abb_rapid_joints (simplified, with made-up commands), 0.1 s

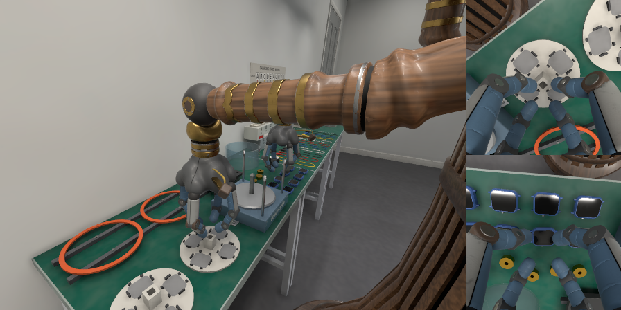R joints -50 -17 35 95 10 -81 -35, 429 -233 861, 0 0 -100, 65 76 0, 49, tips 0 -37 178, 32 0 178, 0 32 177, -32 0 177. L joints -17 -12 11 96 2 -85 -71, 434 221 874, -1 0 -100, -22 98 0, 36, tips 0 30 179, 26 0 178, 0 -26 178, -26 0 178. Torso joints 707. Camera 155 545 1205, 51 -79 -34, -84 -55 1
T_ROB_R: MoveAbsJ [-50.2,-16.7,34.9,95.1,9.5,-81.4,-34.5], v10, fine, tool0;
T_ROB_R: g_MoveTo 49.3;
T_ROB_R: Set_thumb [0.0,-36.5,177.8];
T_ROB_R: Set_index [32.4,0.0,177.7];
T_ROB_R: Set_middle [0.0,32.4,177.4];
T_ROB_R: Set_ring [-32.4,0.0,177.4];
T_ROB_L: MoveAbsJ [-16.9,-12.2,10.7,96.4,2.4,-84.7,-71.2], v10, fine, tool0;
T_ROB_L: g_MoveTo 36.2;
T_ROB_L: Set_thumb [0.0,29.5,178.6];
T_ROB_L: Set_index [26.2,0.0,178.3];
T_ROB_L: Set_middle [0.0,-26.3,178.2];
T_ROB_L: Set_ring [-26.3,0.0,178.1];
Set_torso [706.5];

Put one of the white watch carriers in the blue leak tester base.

T_ROB_R: g_MoveTo 51.3;
T_ROB_R: Set_thumb [0.0,-36.6,179.5];
T_ROB_R: Set_index [36.7,0.0,179.3];
T_ROB_R: Set_middle [0.0,36.8,179.0];
T_ROB_R: Set_ring [-36.8,0.0,179.0];
T_ROB_L: MoveAbsJ [-17.0,-12.3,10.7,96.3,2.5,-84.2,-71.4], v20, fine, tool0;
T_ROB_L: g_MoveTo 31.4;
T_ROB_L: Set_thumb [0.0,24.9,176.5];
T_ROB_L: Set_index [19.5,0.0,175.2];
T_ROB_L: Set_middle [0.0,-19.7,175.1];
T_ROB_L: Set_ring [-19.7,0.0,175.1];
